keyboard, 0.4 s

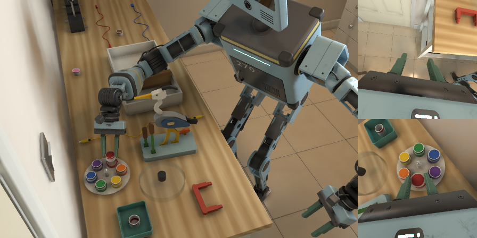R -261 1009 846, -3 77 -63, -100 0 5, 34. L 393 967 531, -56 82 -11, -18 1 98, 54. Base. Camera 1079, 0 70 71, 100 0 0

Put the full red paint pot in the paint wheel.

R> f18 w1 x3
